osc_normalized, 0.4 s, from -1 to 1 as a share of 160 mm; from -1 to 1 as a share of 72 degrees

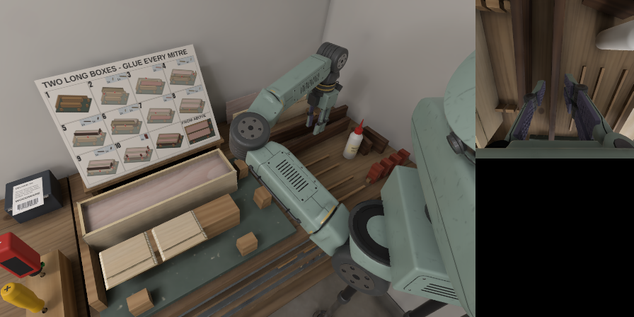R 356 -484 102, 0 1 -100, -76 65 0, 34. Base. Camera 414 300 693, 19 -67 -71, -96 -27 -1

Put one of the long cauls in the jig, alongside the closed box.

[-0.026, -0.025, -0.006, 0.001, 0.001, -0.028, 0.43, 0.000, 0.000, 0.000]
